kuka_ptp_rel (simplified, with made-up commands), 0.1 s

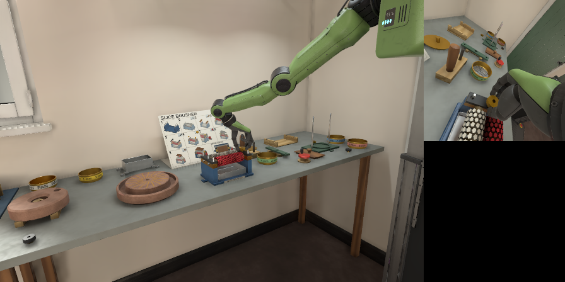R joints 39 27 30 -105 145, 420 -479 122, -1 0 -100, -98 -20 1, 25, tips 14 28 124, 24 69 125, 6 68 125, -10 43 56. Torso joints 893. Base. Camera 627 599 438, -6 -97 -25, -100 8 -5

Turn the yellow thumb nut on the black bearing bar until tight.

PTP_REL {A1 -4.07, A2 0.25, A3 7.48, A4 -1.04, A5 -4.20}
GRIP(28.7)
